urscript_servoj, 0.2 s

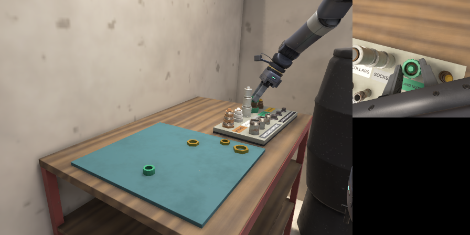R joints 50 61 58 35 59 86, 538 -393 907, 45 23 -86, 46 -89 -1, 34. Torso joints 530. Base. Camera 204 628 1168, 55 -77 -32, -81 -59 0
servoj([0.8667, 1.0616, 1.0120, 0.6080, 1.0302, 1.4933])
rq_move(176)
set_torso([0.530])
set_base([0.000, 0.000, 0.0000])

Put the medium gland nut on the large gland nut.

servoj([0.8672, 1.0822, 1.0147, 0.6156, 1.0114, 1.4779])
rq_move(254)
